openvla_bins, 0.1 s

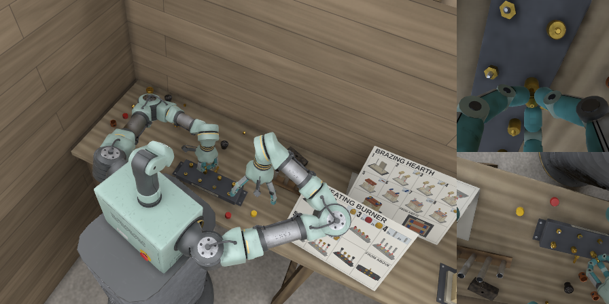R 92 123 1249, -10 58 81, -77 -56 30, 142, tips 0 -82 147, 71 41 147, -71 41 147. L -100 63 1546, -10 57 81, -43 -76 48, 8, tips 0 11 147, 11 -6 147, -11 -6 146. Base. Camera 2232, 10 -58 -81

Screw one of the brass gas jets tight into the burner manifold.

128 128 128 128 128 128 255 128 128 128 128 128 128 128 128 128 128 129 129 128 128 128 0 128 128 128 128 128 128 128 128 128 128 128 128
